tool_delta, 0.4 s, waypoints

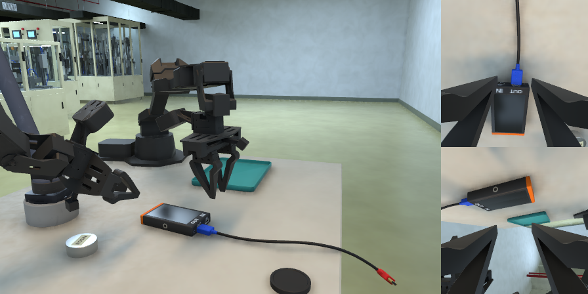R -165 215 575, 55 52 65, -74 -4 67, 37. L -10 218 583, 1 100 0, -46 0 -89, 36. Camera 309, 0 24 97, 100 1 0

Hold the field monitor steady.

done
